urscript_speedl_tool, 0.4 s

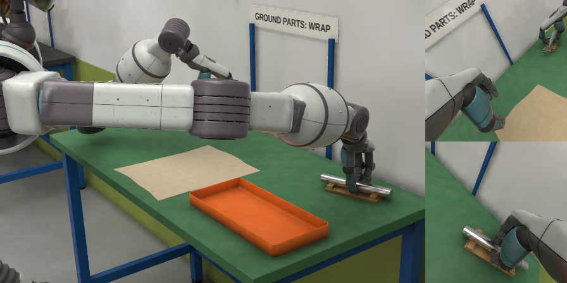R 358 706 1585, 1 100 2, 59 -2 81, 19, tips 20 34 153, 25 73 154, 6 74 154. L -10 570 1905, 0 100 -1, -96 0 -29, 52, tips 21 -22 153, 30 -94 155, 6 -94 154. Base. Camera 1536, -1 34 94, 100 4 0

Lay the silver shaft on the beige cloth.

speedl(in_tool([0.001, 0.001, -0.079, 0.00, 0.00, 0.00]), a=5) # right
rq_move(247) # right
set_thumb([0.000, 0.000, 0.000]) # right
set_index([0.000, 0.000, 0.000]) # right
set_middle([0.000, 0.000, 0.000]) # right
speedl(in_tool([0.000, 0.000, 0.000, 0.00, 0.00, 0.00]), a=5) # left
rq_move(145) # left
set_thumb([0.000, 0.000, 0.000]) # left
set_index([0.000, 0.000, 0.000]) # left
set_middle([0.000, 0.000, 0.000]) # left
set_base([0.000, 0.000, 0.000])
